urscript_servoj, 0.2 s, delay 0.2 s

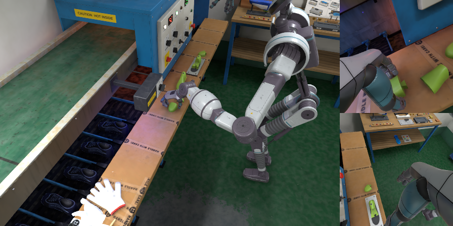R joints 165 52 -110 120 -62 110 22, 551 -250 490, 42 13 -90, -62 -68 -39, 119, tips 21 -14 152, 30 130 154, 6 130 155. L joints 48 61 -32 112 46 -58 42, 685 331 27, 0 -18 -98, -100 1 0, 68, tips 21 -14 153, 30 -102 155, 6 -103 154. Torso joints 437. Base. Camera 198 1692 1274, 26 -69 -67, -94 -35 0
servoj([2.8850, 0.9064, -1.9169, 2.1003, -1.0840, 1.9129, 0.3780]) # right
rq_move(0) # right
set_thumb([0.021, -0.014, 0.152]) # right
set_index([0.030, 0.130, 0.154]) # right
set_middle([0.006, 0.130, 0.155]) # right
servoj([0.8426, 1.0613, -0.5618, 1.9628, 0.8101, -1.0085, 0.7340]) # left
rq_move(110) # left
set_thumb([0.021, -0.014, 0.153]) # left
set_index([0.030, -0.102, 0.155]) # left
set_middle([0.006, -0.103, 0.154]) # left
set_torso([0.437])
set_base([0.000, 0.000, 0.0000])

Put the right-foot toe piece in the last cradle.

rq_move(140) # left
set_thumb([0.021, -0.021, 0.153]) # left
set_index([0.030, -0.093, 0.155]) # left
set_middle([0.006, -0.094, 0.154]) # left
